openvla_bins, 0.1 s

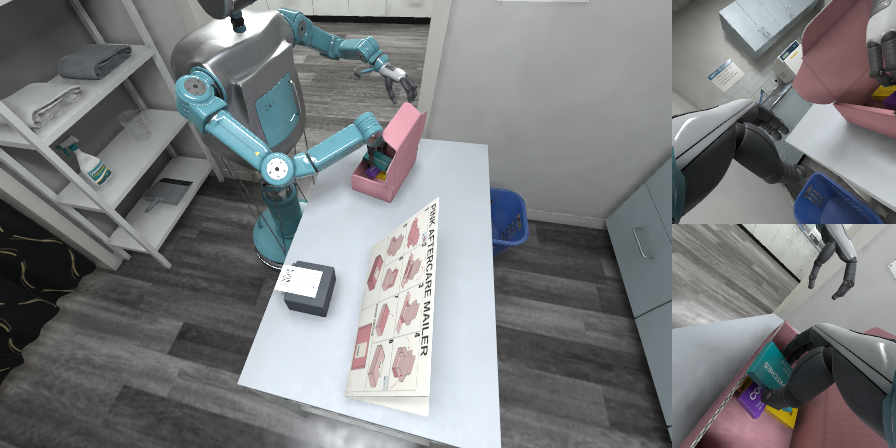R 144 -239 1100, 8 59 80, 48 -73 49, 53, tips 16 10 124, 21 78 125, 4 78 125. L 250 -468 1172, 39 74 55, -66 -19 73, 57, tips 15 -11 125, 21 -83 126, 4 -83 126. Base. Camera 833, -8 -59 -81

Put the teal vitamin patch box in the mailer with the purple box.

129 131 132 128 128 128 101 128 128 128 128 128 128 128 128 128 128 128 128 128 128 128 152 128 128 128 128 128 128 128 128 128 128 128 128
